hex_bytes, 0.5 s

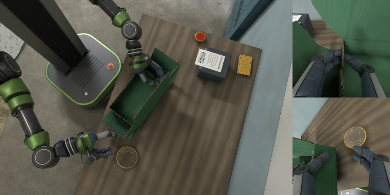R -140 842 -10, 74 68 -4, -51 51 -69, 59, tips 0 -39 145, 12 38 147, -12 37 147. L 48 880 259, 70 44 -56, -62 -1 -78, 0, tips 0 9 144, 12 -5 146, -12 -5 146. Base. Camera 929, -1 98 21, 100 1 0

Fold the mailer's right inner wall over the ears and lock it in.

70B5429388C880E898886800800800800800800800800800800800800800800800FFF800800800800800800800800800800800800
